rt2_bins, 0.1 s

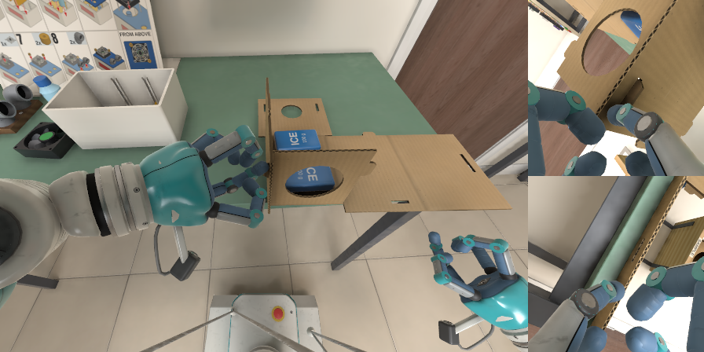R 264 -291 -18, 88 47 1, 9 -19 98, 6, tips 0 0 123, 19 0 91, 0 19 91, -19 0 91. L 305 5 123, 49 -81 -31, -4 34 -94, 6, tips 0 0 123, 19 0 91, 0 -19 91, -19 0 91. Base. Head 0 54. Camera 148 0 323, 58 0 -81, 0 -100 0

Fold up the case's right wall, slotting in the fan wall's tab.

0 139 130 127 128 128 128 244 128 128 128 128 128 128 128 128 128 128 128 128 128 128 128 128 128 128 242 128 128 128 128 128 128 128 128 128 128 128 128 128 128 128 128 128
